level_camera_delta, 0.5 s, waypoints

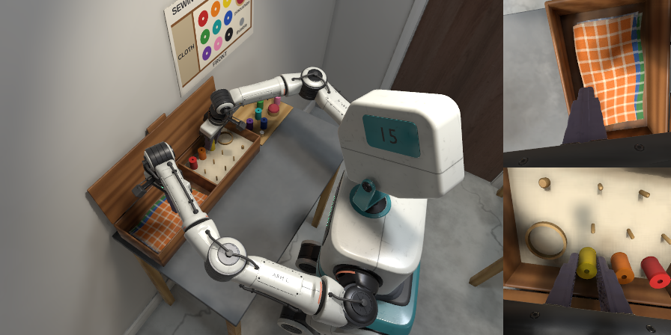R -138 1040 848, -22 97 14, -55 0 -83, 28. L -219 976 542, 0 100 0, -83 0 55, 0. Base. Camera 1107, 1 81 58, 100 -1 0

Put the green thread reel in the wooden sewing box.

R500492500499501500515 L501500500 B500500501
